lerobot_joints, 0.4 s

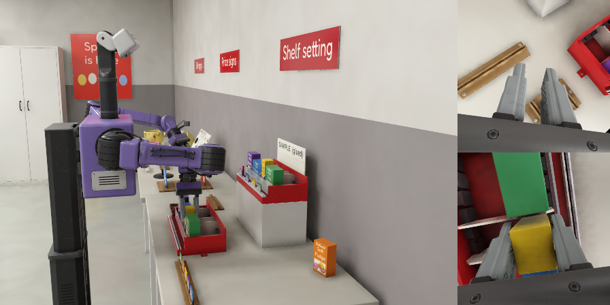R joints 85 12 78 111 43 121 150, 328 -15 110, -1 -31 -95, -100 2 0, 40. L joints 61 119 108 119 123 58 -79, 401 432 249, 49 -50 -71, -71 -70 0, 20. Torso joints 787. Base. Camera 104 -1560 628, 23 96 -18, 97 -24 0
{"right_j1.pos": 85.0, "right_j2.pos": 12.3, "right_j3.pos": 78.3, "right_j4.pos": 110.9, "right_j5.pos": 43.1, "right_j6.pos": 120.5, "right_j7.pos": 149.6, "right_grip.pos": 42, "left_j1.pos": 61.4, "left_j2.pos": 119.4, "left_j3.pos": 108.3, "left_j4.pos": 119.2, "left_j5.pos": 123.1, "left_j6.pos": 58.1, "left_j7.pos": -78.8, "left_grip.pos": 22, "t1.pos": 787.2, "forward.pos": 0.0, "left.pos": 0.0, "turn_left.pos": 0.0}

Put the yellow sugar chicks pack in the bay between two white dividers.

{"right_j1.pos": 86.1, "right_j2.pos": 12.2, "right_j3.pos": 79.1, "right_j4.pos": 111.2, "right_j5.pos": 43.8, "right_j6.pos": 121.5, "right_j7.pos": 149.1, "right_grip.pos": 53, "left_j1.pos": 61.4, "left_j2.pos": 119.4, "left_j3.pos": 108.3, "left_j4.pos": 119.3, "left_j5.pos": 123.1, "left_j6.pos": 58.1, "left_j7.pos": -78.8, "left_grip.pos": 22, "t1.pos": 787.1, "forward.pos": -0.1, "left.pos": 0.0, "turn_left.pos": 0.0}
